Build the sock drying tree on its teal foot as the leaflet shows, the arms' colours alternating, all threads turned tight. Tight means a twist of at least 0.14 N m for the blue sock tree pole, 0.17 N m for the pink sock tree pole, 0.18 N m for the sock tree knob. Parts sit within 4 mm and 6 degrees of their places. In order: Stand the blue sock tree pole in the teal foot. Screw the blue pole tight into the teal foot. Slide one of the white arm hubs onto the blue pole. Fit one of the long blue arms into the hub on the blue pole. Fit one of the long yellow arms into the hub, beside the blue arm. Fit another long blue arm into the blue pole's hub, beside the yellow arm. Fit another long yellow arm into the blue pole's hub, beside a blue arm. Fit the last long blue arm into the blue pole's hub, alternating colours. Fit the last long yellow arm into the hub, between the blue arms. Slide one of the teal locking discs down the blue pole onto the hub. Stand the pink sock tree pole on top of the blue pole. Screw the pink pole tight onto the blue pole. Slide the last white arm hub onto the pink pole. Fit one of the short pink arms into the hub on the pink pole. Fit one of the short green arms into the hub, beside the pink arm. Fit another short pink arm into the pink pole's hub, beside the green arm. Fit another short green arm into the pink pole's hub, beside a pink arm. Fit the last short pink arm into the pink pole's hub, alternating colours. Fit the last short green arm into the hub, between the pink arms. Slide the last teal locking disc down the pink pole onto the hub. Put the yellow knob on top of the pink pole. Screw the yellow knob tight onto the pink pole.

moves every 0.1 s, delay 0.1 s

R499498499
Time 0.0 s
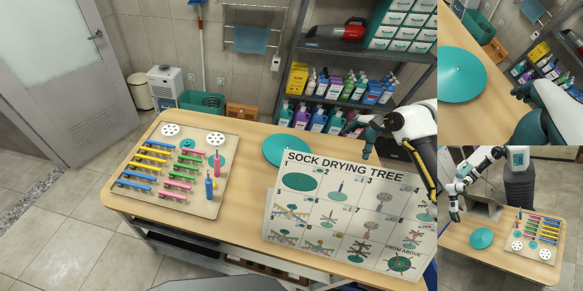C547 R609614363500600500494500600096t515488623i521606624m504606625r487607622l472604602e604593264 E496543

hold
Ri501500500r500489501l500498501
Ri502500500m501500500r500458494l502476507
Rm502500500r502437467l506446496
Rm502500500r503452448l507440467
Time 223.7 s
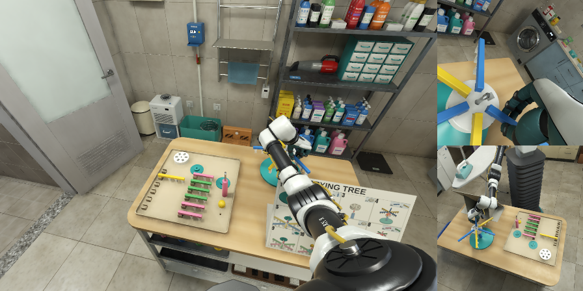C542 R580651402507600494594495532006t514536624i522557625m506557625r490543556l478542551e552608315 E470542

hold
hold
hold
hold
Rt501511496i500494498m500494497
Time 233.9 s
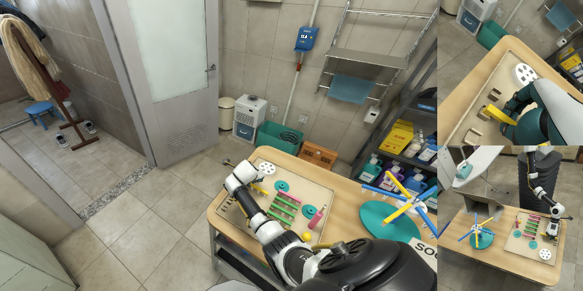C542 R533685393500600500559500581006t515535624i523557626m506556625r490541557l479540552e536627294 E470542

R500480499
R499467499
R502455502500498500500r500501499l500501499
R509449506500495500500
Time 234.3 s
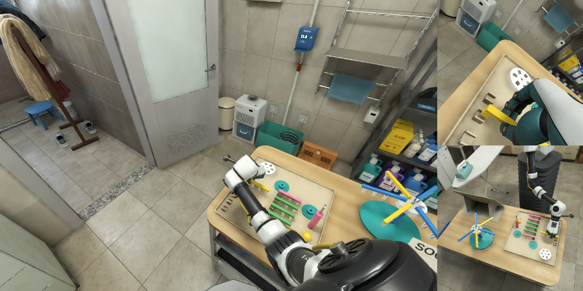C542 R533674393500600500558500581006t515535624i523556626m506556625r490542557l478541551e538627294 E470542

R517449513500490500500
R524451518499486500500
R527454522499484500500
R528454523500483500500
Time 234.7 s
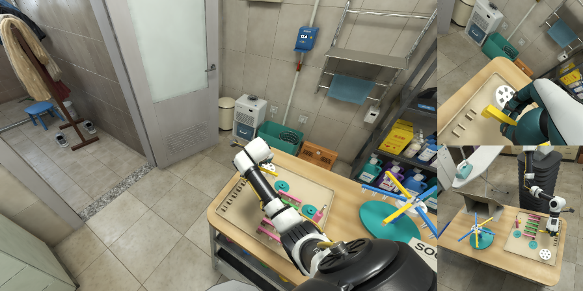C542 R540658399500600500547500588006t515535624i523556626m506556625r490542556l478542551e547623298 E470542

R528454523501483500500
R528454523501483500500
R529454523500483500500
R529455522500483500500
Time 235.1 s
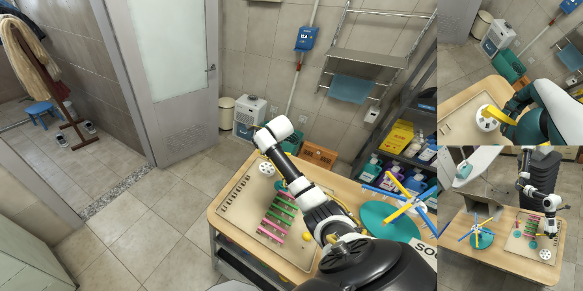C542 R551641408500600500525500597006t515535624i523556626m506556625r490542556l478542551e561612306 E470542

R526458520500485500500
R521466516500488500500
R513477510500492500500
R506488504
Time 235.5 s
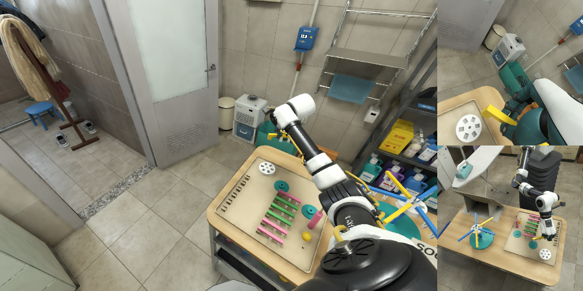C542 R560627415500600500507500600006t515535624i523556626m506556625r490542556l478542551e569600313 E470542

R501496500501499500500
hold
hold
B500500499
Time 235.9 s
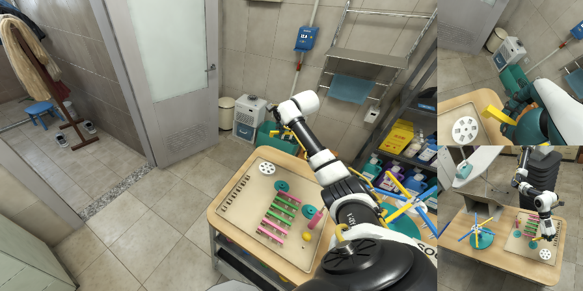C542 R561626416500600500504500600006t515535624i523556626m506556625r490542556l478542551e570598314 E470542

B498497493
B494492481
R501498498 B490486466
B486481453
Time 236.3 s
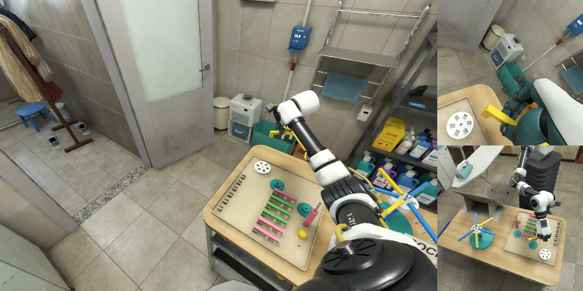C542 R562626416501600500505500600006t515535624i523556626m506556625r490542556l478542551e573598313 E470542

B482477442
B479474434
B477472427
B476471424
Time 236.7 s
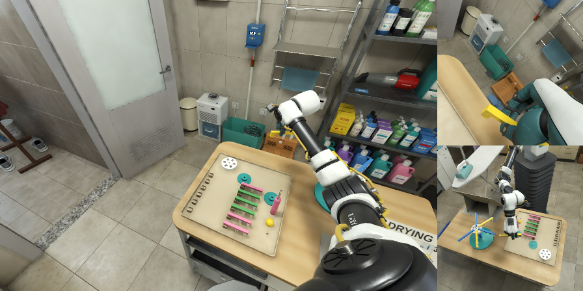C542 R562626416500600500505500600006t515535624i523556626m506556625r490542556l478542551e567598315 E470542

B476471425
B477472427
B479475435
B482477443
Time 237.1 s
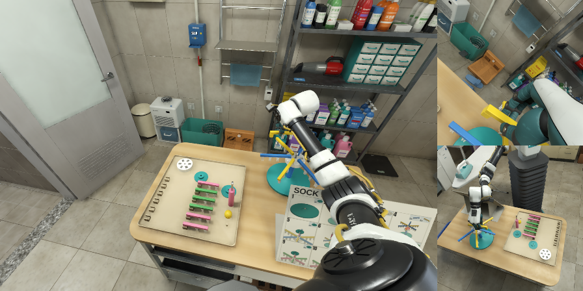C542 R561626416500600500505500600006t515535624i523556626m506556625r490542556l478542551e566598315 E470542

B486481453
B490487466
B494493481
hold
